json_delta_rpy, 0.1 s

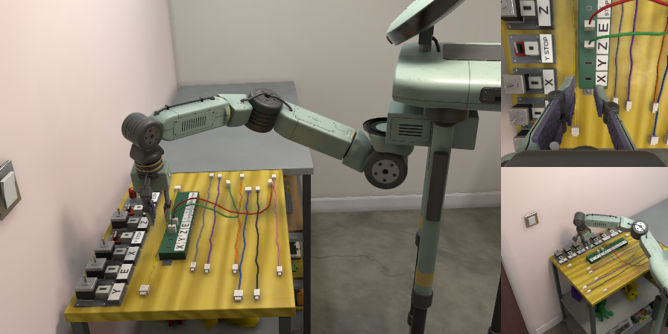R 746 314 127, 6 -19 -98, -95 -30 0, 27. Base. Camera 150 1279 754, 31 -85 -42, -95 -32 -5

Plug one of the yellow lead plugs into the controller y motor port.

{"arm": {"position": {"x": -1.4, "y": 10.6, "z": -5.7}, "rotation": {"roll": 5.9, "pitch": 1.9, "yaw": 0.1}, "grip": 0.42}}
